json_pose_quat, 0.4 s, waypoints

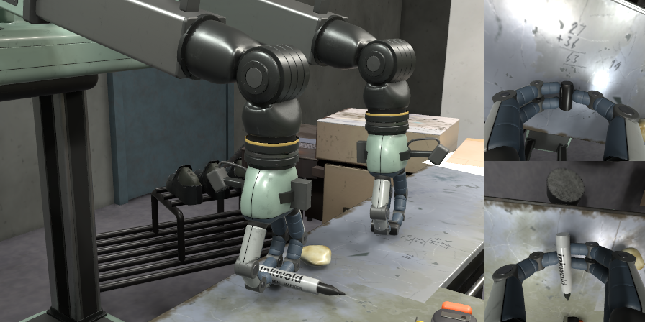R 703 -160 9, 0 0 -100, -15 99 0, 10, tips 0 -14 128, 12 13 130, -12 13 130. L 734 90 4, 8 -1 -100, 24 -97 3, 14, tips 0 19 130, 12 -13 130, -12 -12 129. Camera 1060 -667 327, -60 76 -26, 78 62 0
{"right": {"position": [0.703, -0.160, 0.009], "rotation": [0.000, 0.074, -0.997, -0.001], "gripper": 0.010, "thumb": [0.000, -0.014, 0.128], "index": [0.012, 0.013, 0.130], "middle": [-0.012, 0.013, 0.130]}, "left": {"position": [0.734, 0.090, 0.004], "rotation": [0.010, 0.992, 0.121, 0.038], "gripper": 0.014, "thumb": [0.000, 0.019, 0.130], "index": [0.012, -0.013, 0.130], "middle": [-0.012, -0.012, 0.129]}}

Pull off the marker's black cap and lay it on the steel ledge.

{"right": {"position": [0.703, -0.161, -0.001], "gripper": 0.000, "thumb": [0.000, 0.005, 0.114], "index": [0.012, -0.003, 0.121], "middle": [-0.012, -0.004, 0.120]}, "left": {"rotation": [0.009, 0.992, 0.121, 0.040], "gripper": 0.046, "thumb": [0.000, 0.033, 0.129], "index": [0.012, -0.030, 0.130], "middle": [-0.012, -0.031, 0.130]}}
